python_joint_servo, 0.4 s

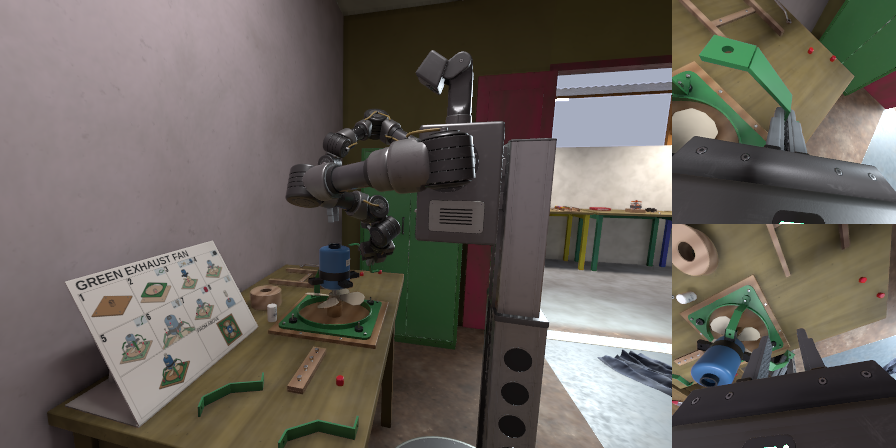R joints 125 24 -127 111 -60 26 -2, 486 -211 301, -7 1 -100, -10 -100 0, 36. L joints 83 -12 -115 122 -46 -62 -26, 324 -162 157, 37 -64 -67, -79 -60 13, 3. Torso joints 788. Base. Camera 51 950 459, 34 -93 -14, -94 -34 0
right.servo_j([2.175, 0.427, -2.221, 1.935, -1.040, 0.456, -0.042])
right.gripper.move(0.036)
left.servo_j([1.447, -0.209, -2.004, 2.125, -0.802, -1.079, -0.458])
left.gripper.move(0.003)
torso.move(0.788)
base.move(0.000, 0.000, 0.000)

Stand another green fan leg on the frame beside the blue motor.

right.servo_j([2.178, 0.426, -2.219, 1.935, -1.040, 0.458, -0.040])
left.servo_j([1.057, -0.151, -1.818, 2.117, -1.385, -1.406, -0.292])
left.gripper.move(0.000)
torso.move(0.787)
